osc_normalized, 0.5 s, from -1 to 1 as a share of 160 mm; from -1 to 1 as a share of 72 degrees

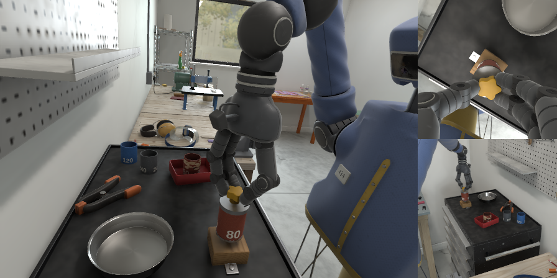R 559 174 150, 0 0 -100, 53 -85 -1, 20, tips 0 -22 176, 15 21 178, -15 20 178. Camera 685 534 385, -16 -92 -36, -99 13 10

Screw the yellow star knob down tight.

[0.010, 0.001, 0.001, 0.001, -0.002, -0.772, 0.94, 0.000, 0.000, 0.000, 0.000, 0.000, 0.000, 0.000, 0.000, 0.000]
